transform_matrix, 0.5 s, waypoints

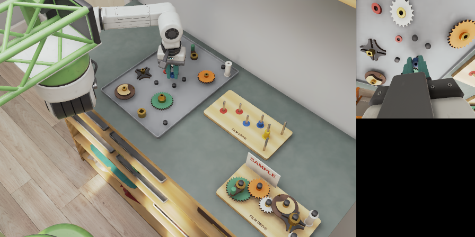R 766 89 877, 0 0 -100, 61 -79 0, 17. Base. Camera 87 -632 1916, 42 43 -80, 70 -71 -2
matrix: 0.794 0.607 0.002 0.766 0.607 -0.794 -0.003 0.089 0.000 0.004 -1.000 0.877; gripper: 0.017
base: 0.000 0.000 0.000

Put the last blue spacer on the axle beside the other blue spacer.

matrix: 0.962 0.275 -0.002 0.788 0.275 -0.962 0.002 -0.097 -0.001 -0.002 -1.000 0.913; gripper: 0.000
